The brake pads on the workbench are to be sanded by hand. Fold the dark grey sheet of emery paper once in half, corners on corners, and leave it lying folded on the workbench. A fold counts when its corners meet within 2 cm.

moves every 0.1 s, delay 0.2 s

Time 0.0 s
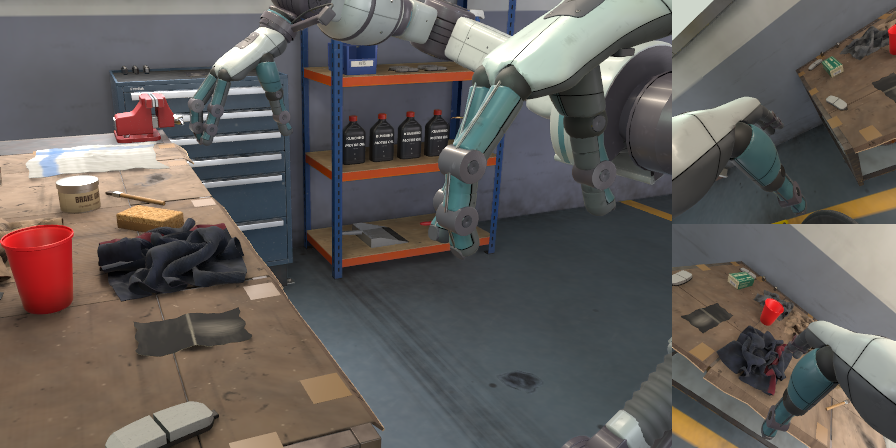C519 R461554520500600501411500454119t521486652i530630654m506630655e557517619 L535536364500600499589500546119t522514652i530370654m506370654e640526306

hold
R500497500 L500497500e495505500
R501490500e498499501 L501490500e489510501
R501482500e498494501 L501483500e485508502
R500477500e499487500 L500477501e483506504
R500476501500500501500e500482500 L500476500499500500500e483502505
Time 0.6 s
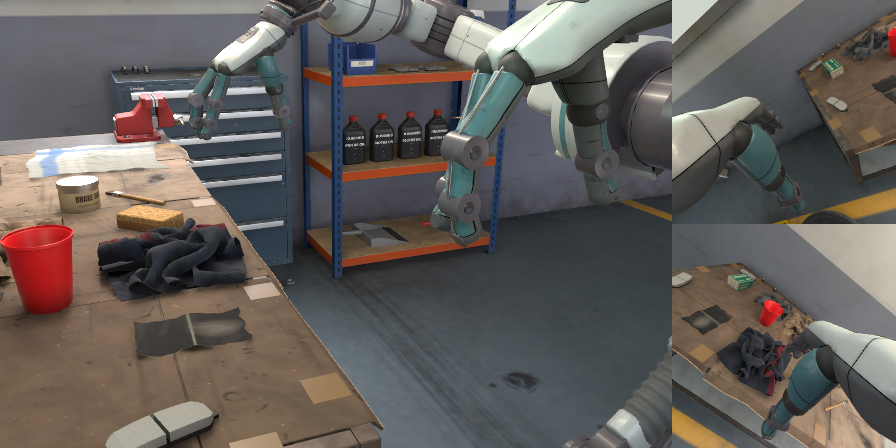C519 R461550520500600500411500454119t521486652i530630654m506630655e557516619 L536533364500600500589500546119t522514652i530370654m506370654e638528306

R500478500e501480500 L500478500e487497504
R500481500e501480500 L500482500e492494504
R500481500e500480500 L500482500500500500500e492493504
R500479500e501478500 L500479500e491492505
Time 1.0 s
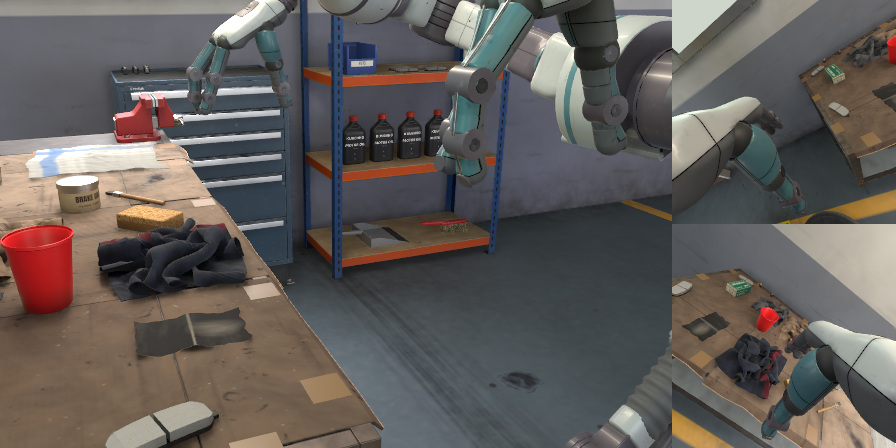C519 R461540520499600501411500454119t521486652i530630654m506630655e557509619 L536522364499600499589501546119t522514652i530370654m506370654e631529307

R500480500e501477500 L499480500e491492505
R500481500e500478500 L499481500e490494506
R499485500500500499500e500479500 L499484500e491496506
R499492500 L499492499500500499500e490503506
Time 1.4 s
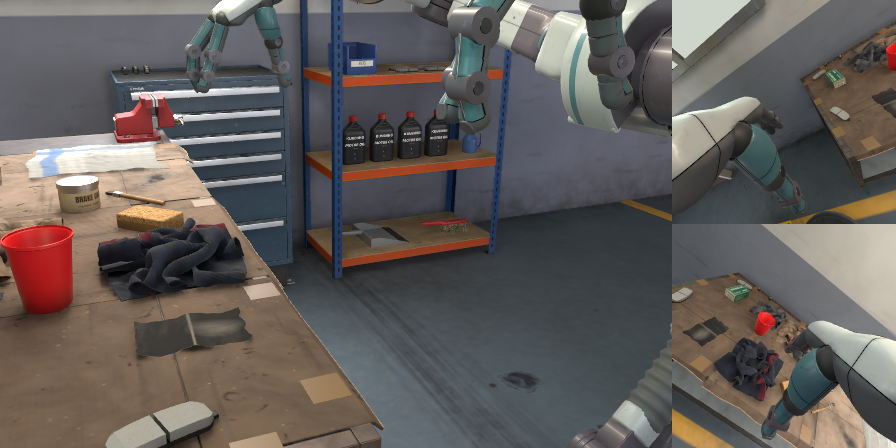C519 R461531520499600501411500454119t521486652i530630654m506630655e557500619 L536514364499600499589501546119t522514652i530370654m506370654e628526309

R499499499 Le490508505
L499502500
R500499500
L501498500
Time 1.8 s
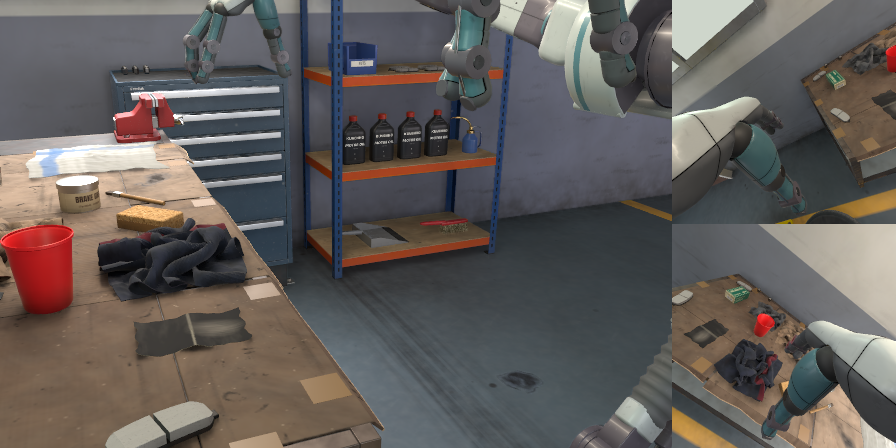C519 R461529520500600501411501454119t521486652i530630654m506630655e557493618 L536511364500600500589500546119t522514652i530370654m506370654e624527311

hold
R501502496t500503501i500497501m500497500
R501507489t500506501i500494501m500493500
R503512479500501499500t500509501i500491501m500491500 L499500500
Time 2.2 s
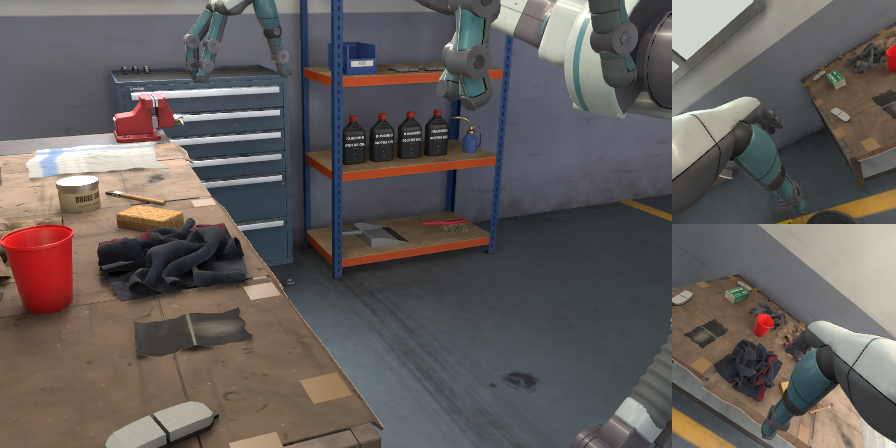C519 R461529520500600501411500454119t521486652i530630654m506630655e557493618 L536511364500600499589500546119t522514652i530370654m506370654e624527312

R505517470501502499500t500510500i500490500m500490500
R506522463501502499500t500510500i500490500m500490500
R507526457500502498500t500510500i500490500m500489500
R506528454500502498500t500506500i500491500m500489500
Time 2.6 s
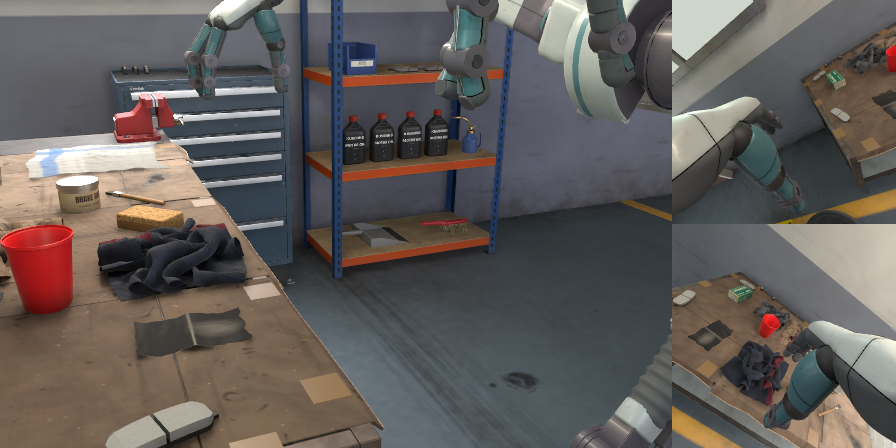C519 R462535510501600502410502455100t522498653i530617655m506619654e555484614 L535511364500600499589500546119t522514652i530370654m506370654e623527312

R506530454500502498500t500506500i500497500m500495500
R506530454500503499500t500501500i500501500m499500500
R506529454499503499500t500509500i500496500m500498500
R506529454499502499500t500501500i500500499m500499500
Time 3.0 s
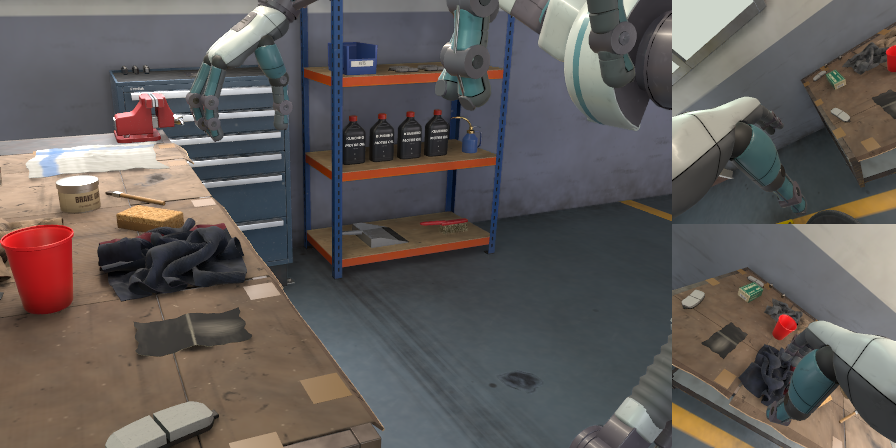C519 R465547490505600503409506458081t522507653i530609655m506608654e546468600 L535511364500600499589500546119t522514652i530370654m506370654e623527312

R506530454500502498500t500502500i500498500m500498500
R505531455500502498500t500499500m500499500
R503532455500502499500e471496451
R502533456500503499500i500499500e467513458
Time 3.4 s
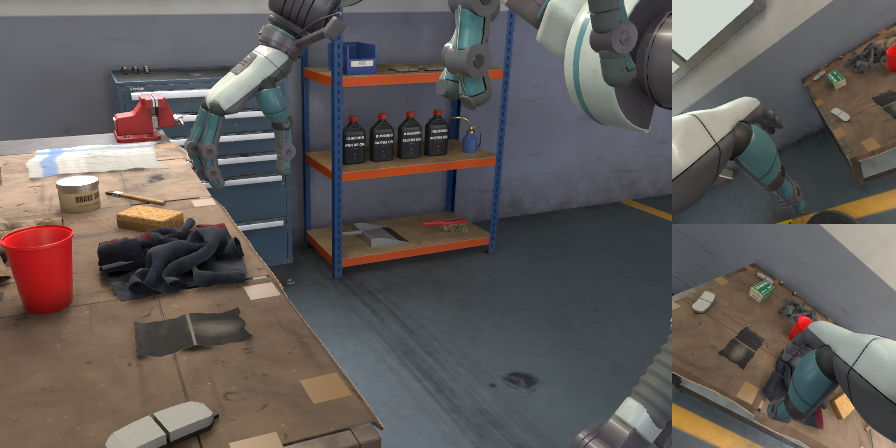C519 R468558473507600504408508461077t521510653i530608654m506607654e534458579 L536511364500600499589500546119t522514652i530370654m506370654e624527312

R501533457500503499500e465526464
R500533461500502499500e466535472
R497530467499502499500e471536478
R495526476499502499500e479529484
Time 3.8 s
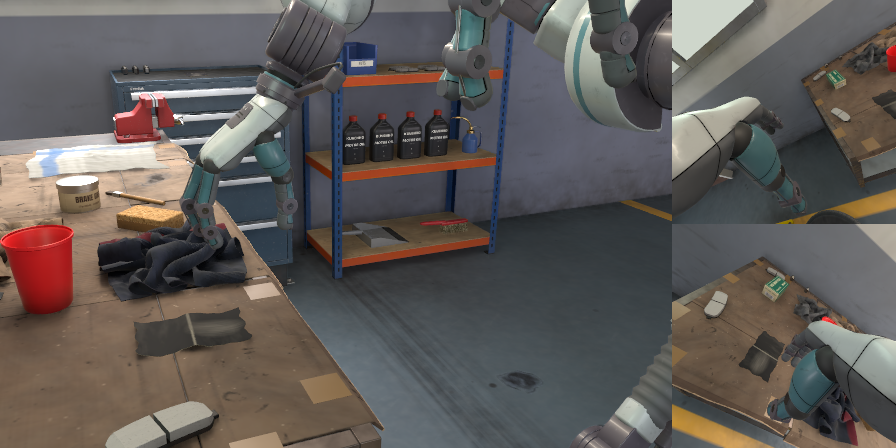C519 R470574451510599505407512465076t522510653i530606655m506607655e520462559 L536511364500600499589500546119t522514652i530370654m506370654e623527312

R494520485e485526491
R495513492e490521498
R497506498e495513502
hold
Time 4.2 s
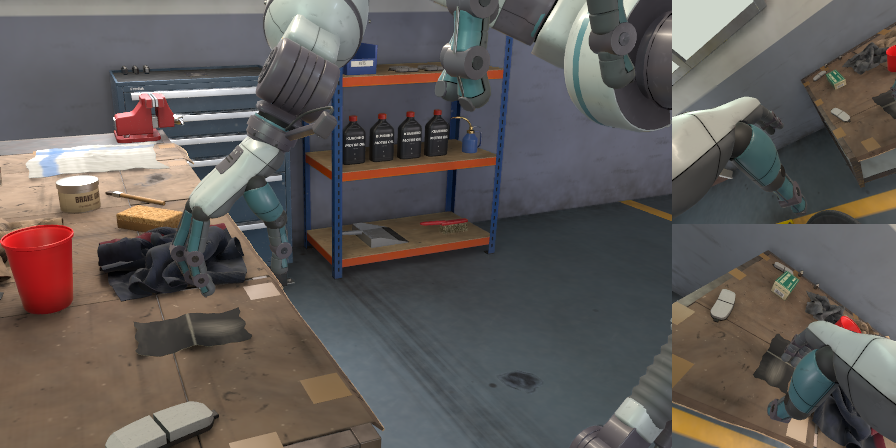C519 R468585442512599505407513467076t522510653i530606655m506607655e510475551 L535511364500600499589500546119t522514652i530370654m506370654e623527312

hold
hold
R496507497
R493515495
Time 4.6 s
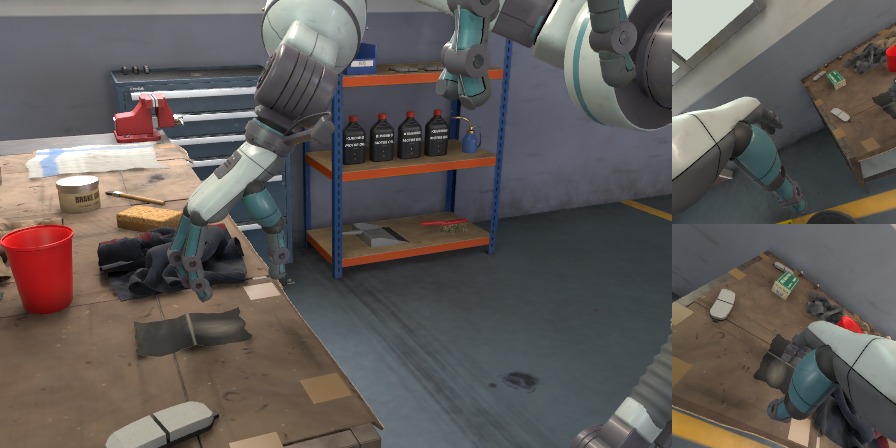C519 R468586442512599504406512467076t522510653i530606655m506607655e509478551 L536511364500600499589500546119t522514652i530370654m506370654e624527312

R491519494
R491516494500499500500e493515495
R495510497e495514499
Re498507501
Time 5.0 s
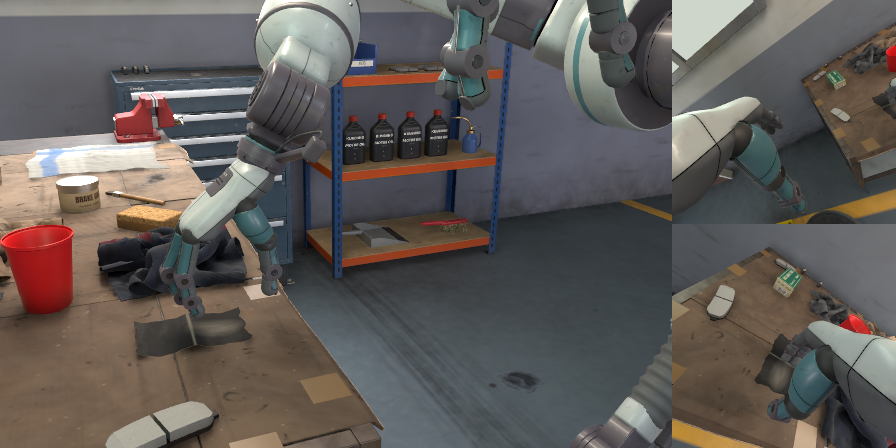C519 R465591440512599504406513467076t522510653i530606655m506607655e507480548 L535511364500600499589500546119t522514652i530370654m506370654e624527312

hold
hold
R500501500
R499503499
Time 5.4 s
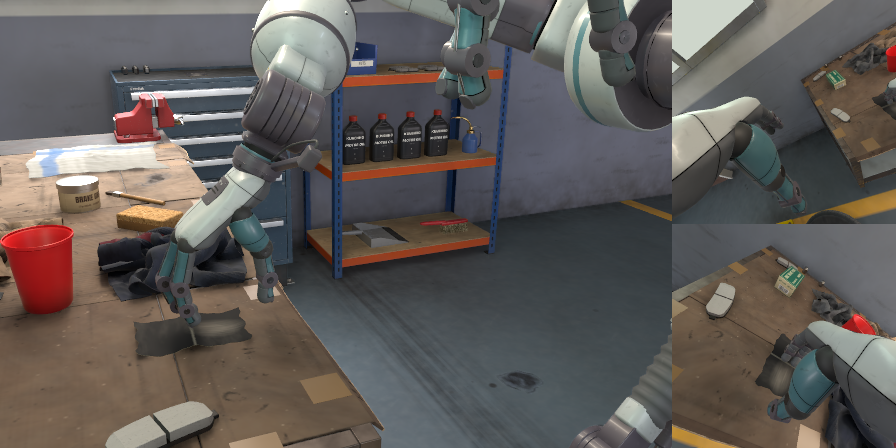C519 R464593439512599505407513466076t522510653i530606655m506607655e506484547 L536511364500600499589500546119t522514652i530370654m506370654e624527312

R498504499
R497504499
R497504500
R498505499
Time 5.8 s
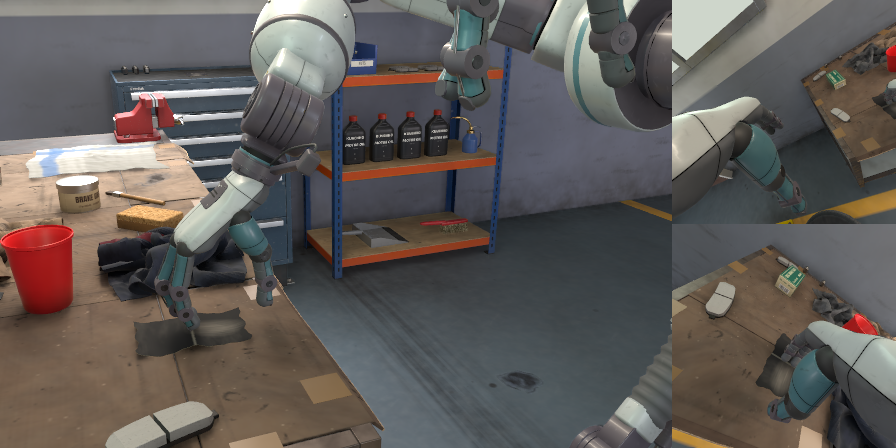C519 R464595439512599505407513466076t522510653i530606655m506607655e505485547 L535511364500600499589500546119t522514652i530370654m506370654e624527312

R498505499
R497505499
R497504499
R498504499
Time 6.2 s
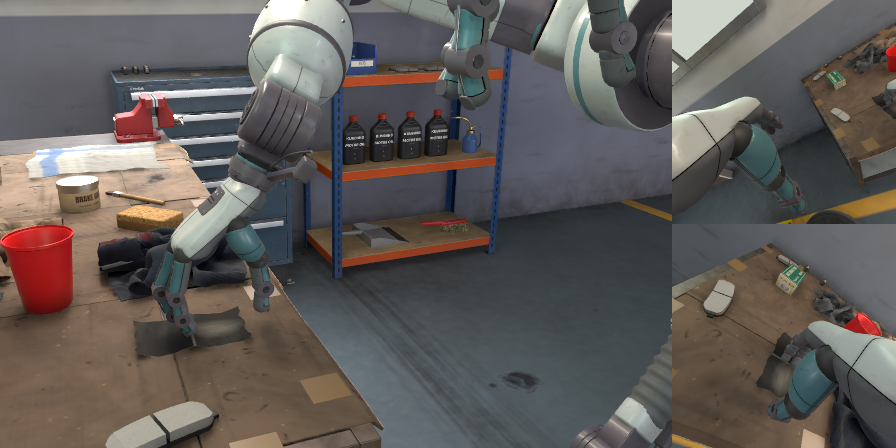C519 R463597438512599505407513466076t522510653i530606655m506607655e505486546 L536511364500600499589500546119t522514652i530370654m506370654e623527312

R498504499
R498505499
R501500500i500502500
hold
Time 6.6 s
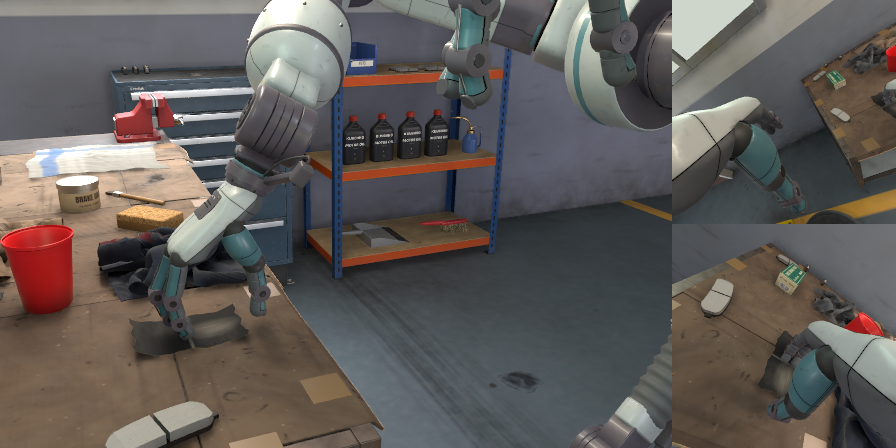C519 R461598438511599504407512466075t522510653i530604655m506606654e504486545 L536511364500600499589500546119t522514652i530370654m506370654e624527312

hold
R500500500
hold
hold
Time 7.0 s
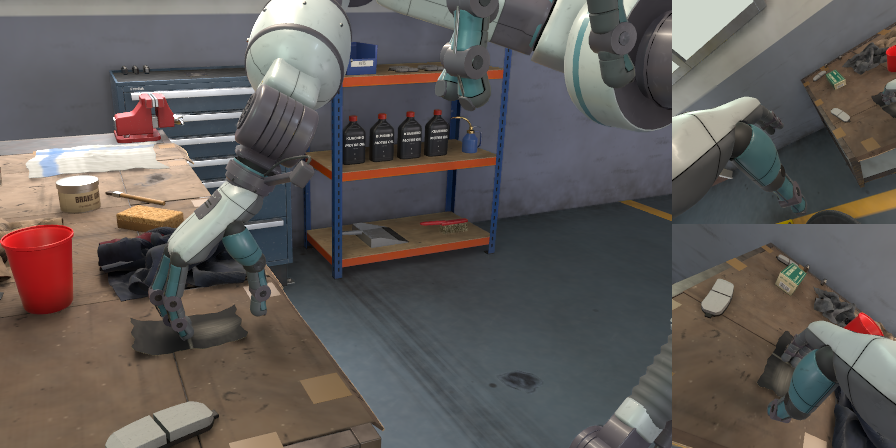C519 R462598438511599505407512466076t522510653i530606655m506606654e504486545 L535511364500600499589500546119t522514652i530370654m506370654e624527312

R500502500
R501504500
R508504503
R515504506i501500500
R524504509
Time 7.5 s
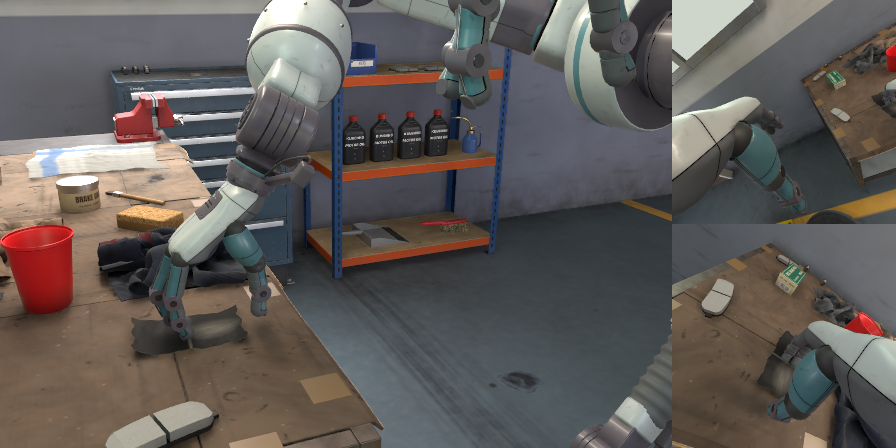C519 R462598438511599504407512466076t522510653i529606655m506606654e504486545 L536511364500600499589500546119t522514652i530370654m506370654e623527312

R532504512501499498500
R538504515i500498500
R542504516501499498500
R544504517501499498500i500498500e506502521
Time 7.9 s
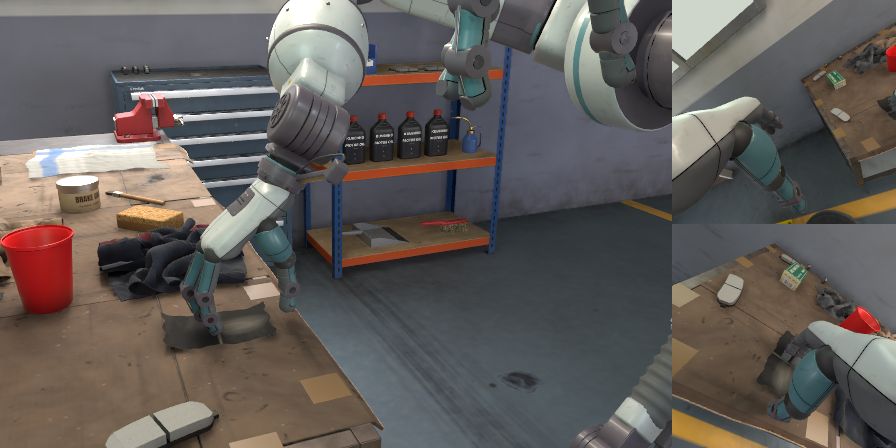C519 R473598442511599504407512465077t522510653i530607654m506607654e506485550 L536511364500600500589500546119t522514652i530370654m506370654e624527312

R542504516501498498500
R534504514i500498500
R526504510500499499500t500501500i500497500m500498500
R516507506498500505500t500503500m500499500
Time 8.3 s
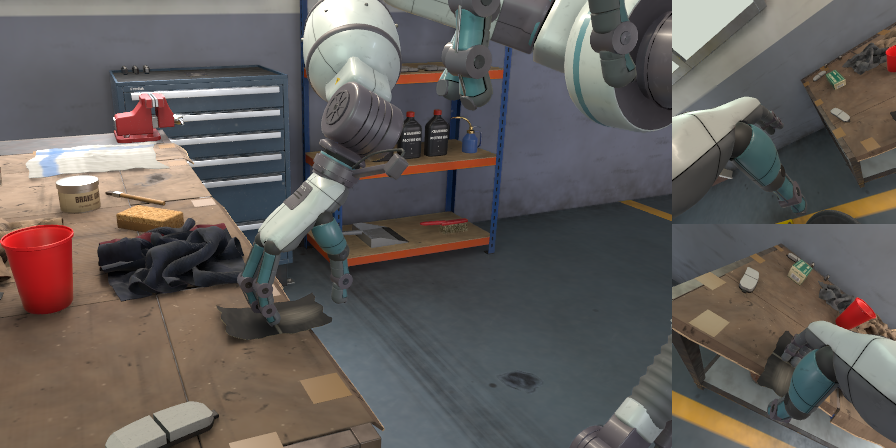C519 R490598449510599504408511463076t522510653i530607654m506606654e509486558 L536511364500600500589500546119t522514652i530370654m506370654e623527312

R509510504495500512500t500507500i500495500m500498500
R505512503494500516500t500510500i500494500m500497500
R504512503494500517500t500506500
R504512502493500517500t500507499i500494500m500495500
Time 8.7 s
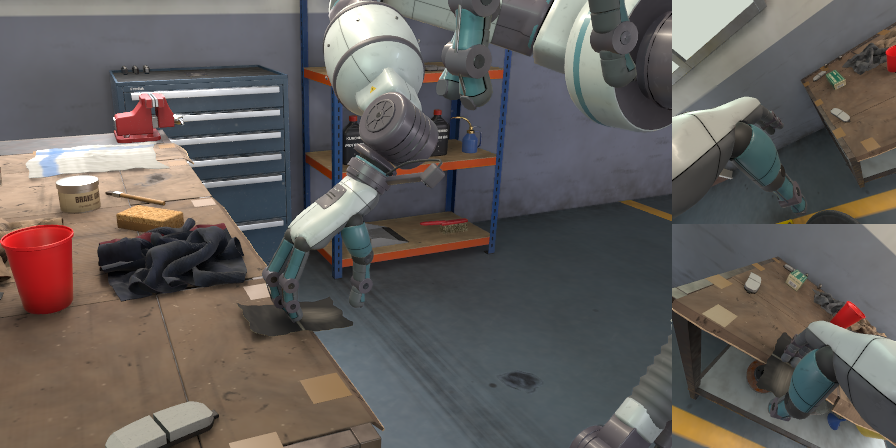C519 R496600451497600499407497463069t522514653i530604654m506605654e509489562 L536511364500600500589500546119t522514652i530370654m506370654e623527312

R503512501493500517500t500498500i500498500m500499501
R501511501493500517500m500496501
R500511500493501516500t500499500i500499500m500499501
R499510500493501516500i500497500m500496500
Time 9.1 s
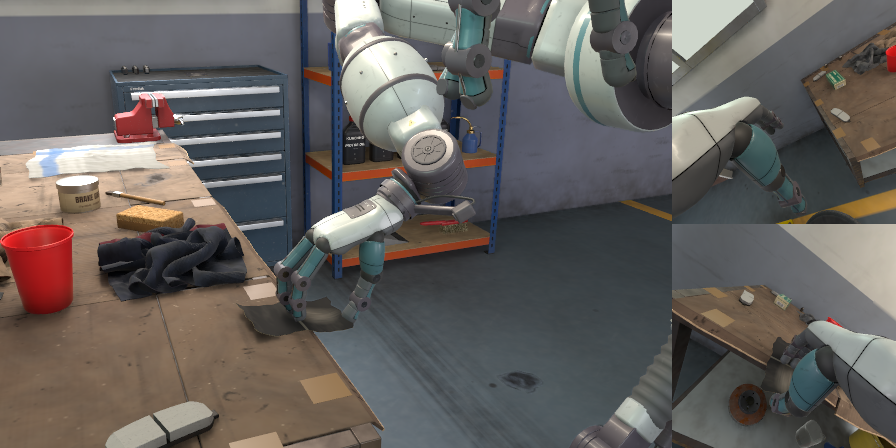C519 R496602451474596490411472464060t522521653i530599654m506602654e507499562 L536511364500600499589500546119t522514652i530370654m506370654e623527312

R499509500494500516500i500499500m500499500
R498506500495500511500t500505500i500497500m500498500
R498503499497500505500t500506500i500496500m500498500
R497500499499500502500
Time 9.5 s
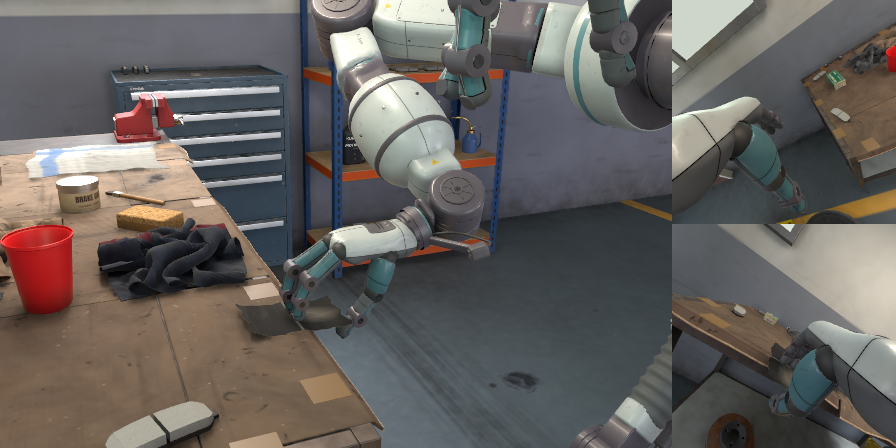C519 R495605450449584480422445469059t522519653i530598654m506600654e503511558 L536511364500600499589500546119t522514652i530370654m506370654e623527312

R497500499500500502500t500504500i500496500m500497500
R497500499499500502500t500506500i500495500m500496500
R497500498499500502500t500504500
R497499499499500502500t500506499i500495499m500496500
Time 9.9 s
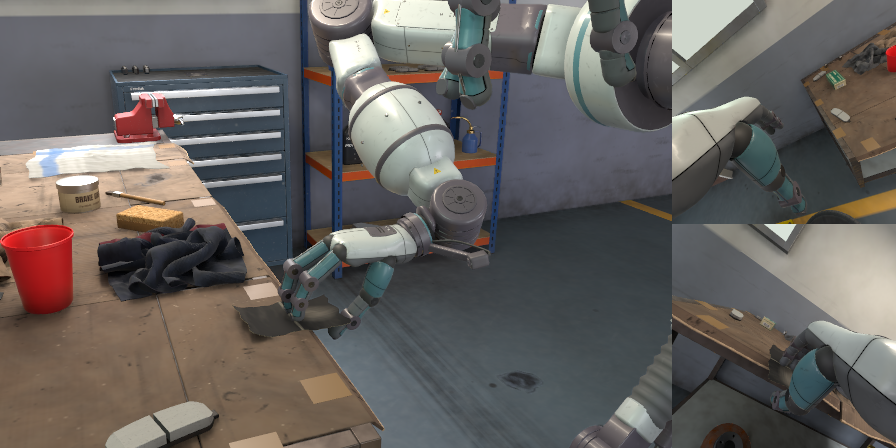C519 R494605450446581478424442470050t522525653i530594654m506598654e503513557 L536511364500600499589500546119t522514652i530370654m506370654e623527312

R497499499499500502500t500503500i500496500m500497500
R497499499t500503500i500496500m500497500
R497499499500500502500t500502500m500497500
R497499499499500502500t499499500i500499500
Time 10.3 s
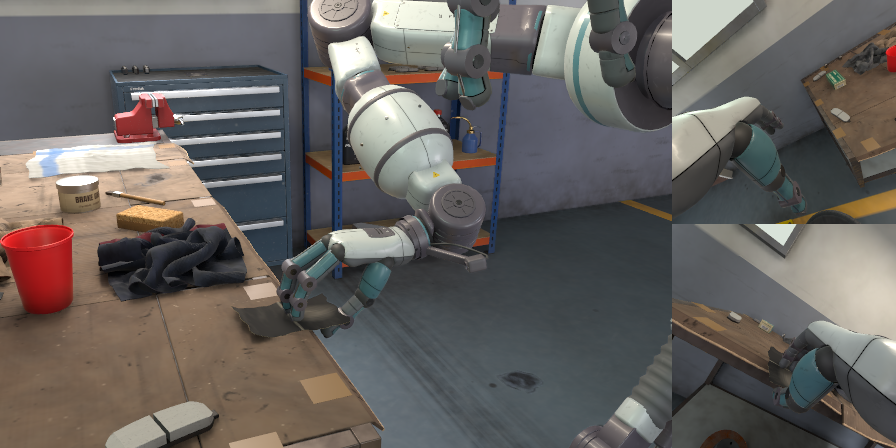C519 R492605449444579477426439471039t522531653i530589654m506593654e502514556 L536511364500600499589500546119t522514652i530370654m506370654e623527312

R497499499499500502500t499502500i500497500m500496500
Ri500497500m500493500
Ri500496500m500491500
Rt500502500i500496500m500496500
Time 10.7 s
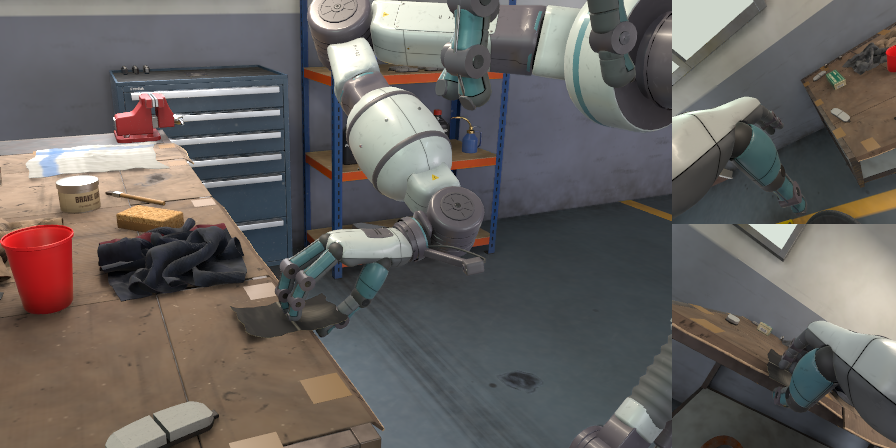C519 R491604449441577476428437471034t521533653i530585654m506588654e502514556 L535511364500600499589500546119t522514652i530370654m506370654e623527312

Rt500502500m500495500
Rt500501500i500501500m500499500
Rt500504499i500498499m500497499
R499501500501500498500t500504499i500497499
R497499499503500492500t500505499
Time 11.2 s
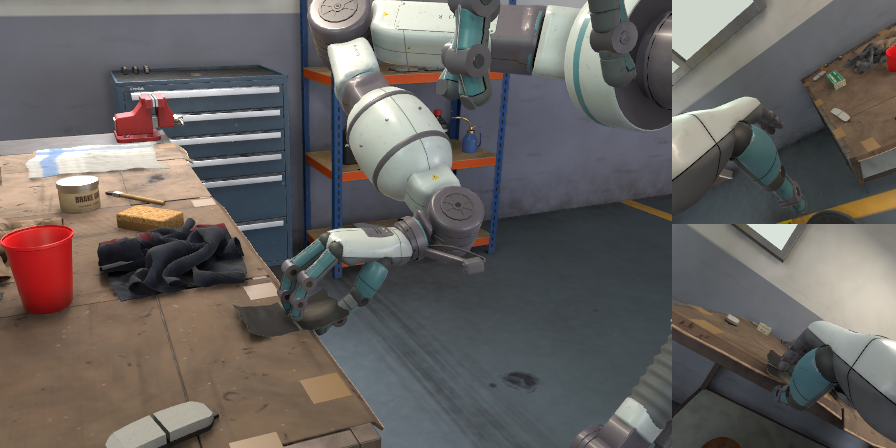C519 R491604449441577476428436471027t522535653i530582654m506584655e502514556 L536511364500600499589500546119t522514652i530370654m506370654e623527312

R495497498506500486500t500502500
R495496498507500482500i500499500
R494496498507500481500m500498500
R494497498507500481500t500502500i500498500m500498500
